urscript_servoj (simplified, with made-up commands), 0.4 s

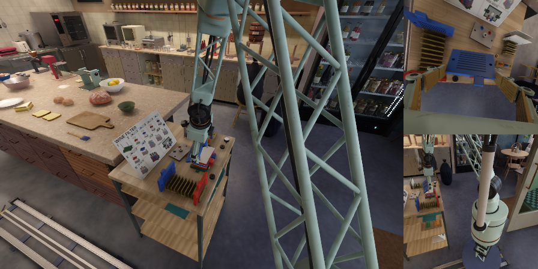R joints -3 30 127 115 -7 11, 733 -5 1055, 34 -10 -94, 76 -56 33, 150. Torso joints 222. Base. Head -16 37. Camera 64 185 1666, 77 -23 -60, -28 -96 0
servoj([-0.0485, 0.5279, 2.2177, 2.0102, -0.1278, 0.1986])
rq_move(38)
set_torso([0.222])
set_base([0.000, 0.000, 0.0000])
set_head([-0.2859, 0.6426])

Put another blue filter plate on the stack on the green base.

servoj([0.1624, 0.5343, 2.2191, 1.7327, 0.2404, 0.3948])
rq_move(50)
set_head([-0.2839, 0.6435])
